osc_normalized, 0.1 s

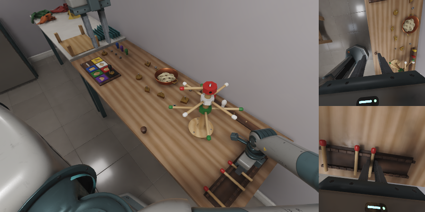R 539 -446 30, 0 0 -100, 95 -31 0, 18. L 522 210 498, 0 0 -100, 95 -31 0, 44. Base. Camera 113 -325 803, 56 39 -74, 52 -85 -5

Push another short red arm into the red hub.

[0.000, 0.000, 0.000, 0.000, 0.000, 0.000, 0.72, 0.000, 0.000, 0.000, 0.000, 0.000, 0.000, 0.31, 0.000, 0.000, 0.000]
